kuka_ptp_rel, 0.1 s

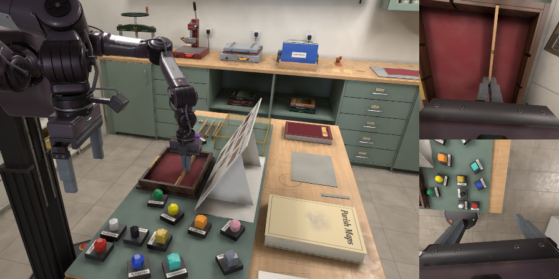R joints 0 135 -7 104 -71 42 109, 389 -476 344, 0 0 -100, 0 -100 0, 110. L joints 86 10 -111 74 -68 2 57, 506 27 41, 0 0 -100, 99 -16 0, 3. Torso joints 817. Base. Camera 668 -970 673, -7 89 -45, 100 9 2

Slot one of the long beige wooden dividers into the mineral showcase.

L: GRIP(18.4)
